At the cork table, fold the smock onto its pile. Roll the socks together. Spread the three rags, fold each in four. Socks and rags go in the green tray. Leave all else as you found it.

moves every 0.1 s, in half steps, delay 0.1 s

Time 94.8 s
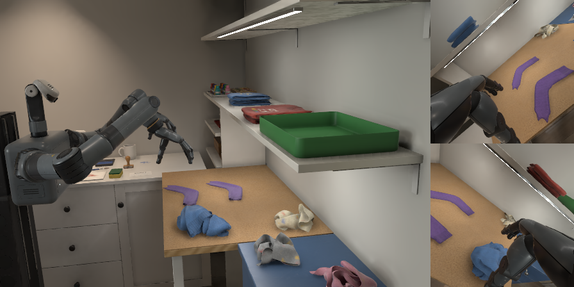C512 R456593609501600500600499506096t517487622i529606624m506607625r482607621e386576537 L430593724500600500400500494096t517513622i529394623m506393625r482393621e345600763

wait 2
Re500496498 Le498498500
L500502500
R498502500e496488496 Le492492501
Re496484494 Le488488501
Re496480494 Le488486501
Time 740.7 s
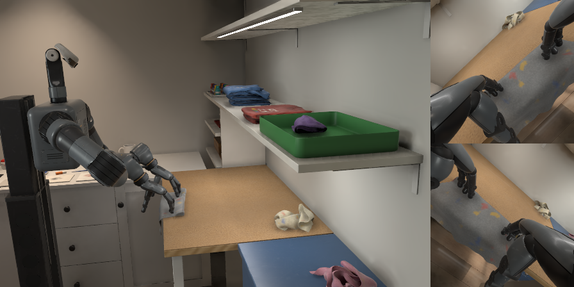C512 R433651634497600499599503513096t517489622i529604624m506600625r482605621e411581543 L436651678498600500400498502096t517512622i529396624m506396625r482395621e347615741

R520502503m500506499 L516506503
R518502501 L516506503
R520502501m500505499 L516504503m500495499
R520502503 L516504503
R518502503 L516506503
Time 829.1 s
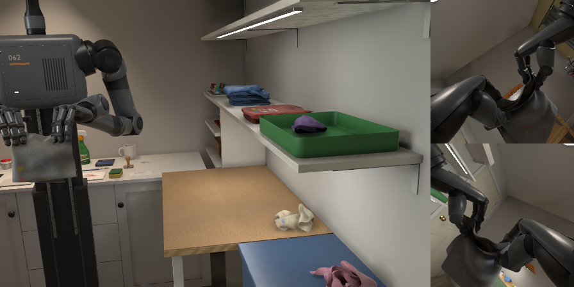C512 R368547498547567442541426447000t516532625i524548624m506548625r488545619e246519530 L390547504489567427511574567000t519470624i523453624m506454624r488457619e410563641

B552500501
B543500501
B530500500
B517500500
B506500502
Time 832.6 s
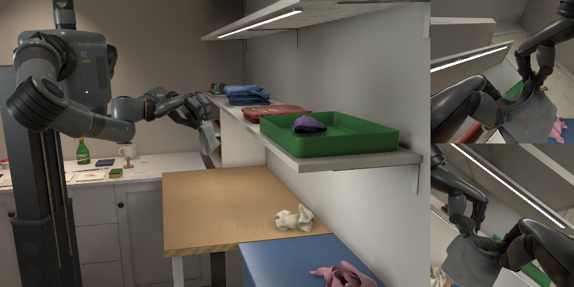C512 R482546546573567517565425515000t517532625i524548624m506548625r488545619e405519450 L486546569561567458445574538000t519470624i524453624m506454624r488457619e375563645

B530500499
B521500499
hold
hold
hold
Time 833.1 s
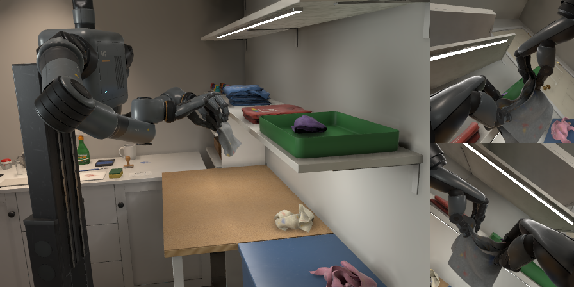C512 R496548544572568517566426514000t517532625i524548624m506548625r488545619e415519448 L501548567560568458444573538000t519470624i524453624m506454624r488457619e386563643

hold
hold
hold
hold
hold
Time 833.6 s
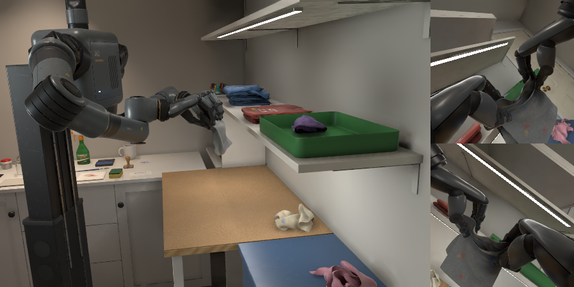C512 R492547544572567517565426514000t517532625i524548624m506548625r488545619e415519448 L497547567561567458445574538000t519470624i524453624m506454624r488457619e385563644

hold
hold
R496498502500500500500 L496498502
hold
hold
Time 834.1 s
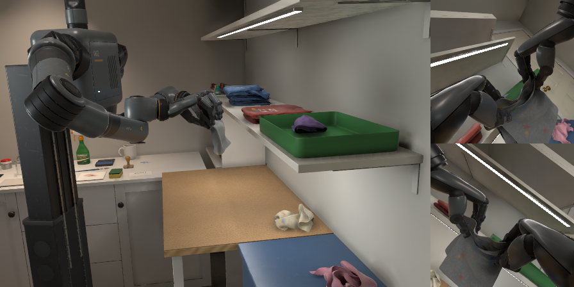C512 R491546545572567517565426514000t517532625i524548624m506548625r488545619e415519448 L496546567561567459445574538000t519470624i523453624m506454624r488457619e385563643

hold
R498500498 L498500500
hold
hold
hold
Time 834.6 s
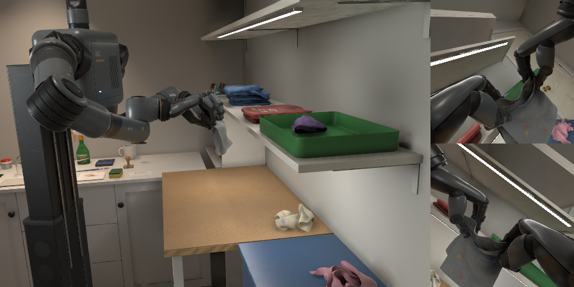C512 R492547544572567517565426514000t517532625i524548624m506548625r488545619e415519448 L497546567561567459445574538000t519470624i524453624m506454624r488457619e385563643

hold
hold
hold
hold
hold
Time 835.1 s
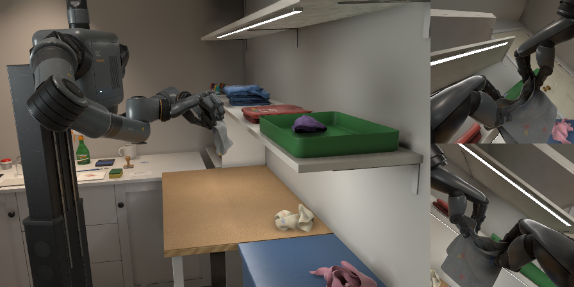C512 R492547544572567517565426514000t517532625i524548624m506548625r488545619e415519448 L497547567561567459445574538000t519470624i524453624m506454624r488457619e385563643

hold
hold
hold
R502492498 L502492500
R504482498500502498500 L504482500
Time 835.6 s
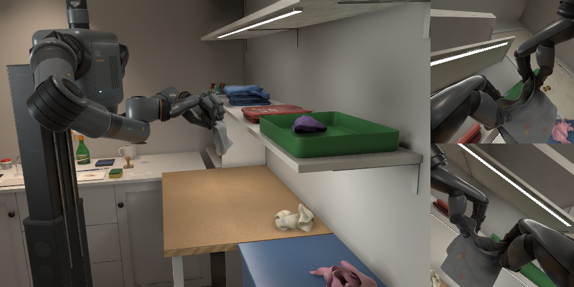C512 R492547544572567517565426514000t517532625i524548624m506548625r488545619e415519448 L497546567561567459445574538000t519470624i524453624m506454624r488457619e385563643

R506472498 L508470501498502500500
R510464499498504498500 L512462499498502498500
R516454497498504498500 L518454497498502498500
R520446495500504498500t504533486i499483492m500491495e516476497 L522446496498502498500
R522444494500502496500t504532487i499484492 L523444492498502496500
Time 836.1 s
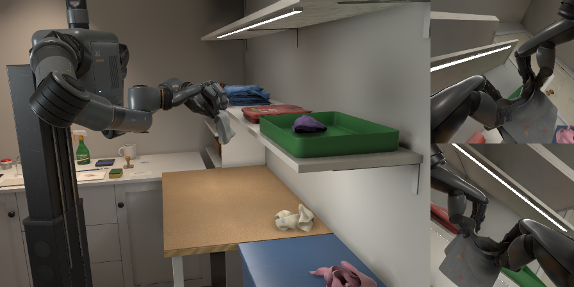C512 R495537544574566515564425513000t517532625i524548624m506548625r488545619e417517448 L500536566561566457446575538000t519470624i524453624m506454624r488457619e393564644

R525444492500502494500t503528490i499487494m500493496r500501501 L523444492498500496500
R523444492500500494500t502521493i499491496m500494497r500502501 L523444492496500496500
R521446491500500494500t502520493m500494497 L523444492496500494500
R523446492501500492500e506468494 L523446492494498494500
R525448490503500492500 L525448490494498494500
